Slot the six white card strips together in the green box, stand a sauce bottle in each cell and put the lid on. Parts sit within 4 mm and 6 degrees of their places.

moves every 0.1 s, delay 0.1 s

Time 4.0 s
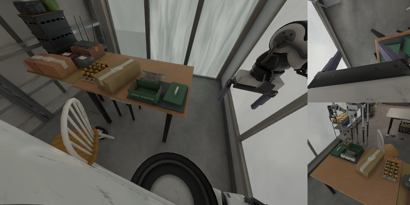C549 R587578313500600501407500536110e592544226 E521549

hold
B501500502
B503499509
B506497519
B510496529
B513495538
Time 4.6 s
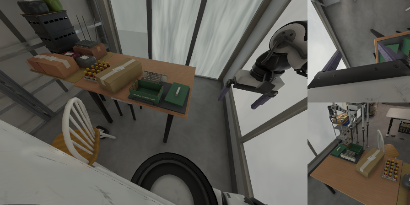C549 R587578313500600501407500536110e592544226 E521549

B516495546
B519494554
B522493561
B524492568
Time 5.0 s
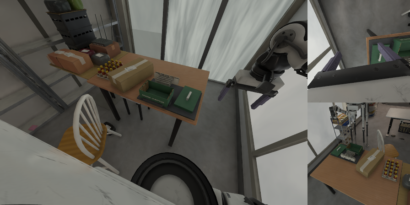C549 R587578313500600501407500536110e592544226 E521549

B525492573
B527492577
B528491580
B529491582
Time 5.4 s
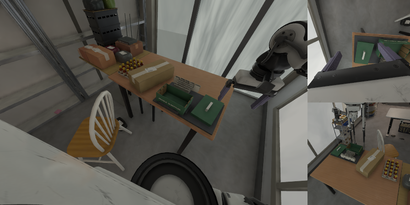C549 R587578313500600501407500536110e592544226 E521549

B529491583
B529492582
B528492581
B527492578
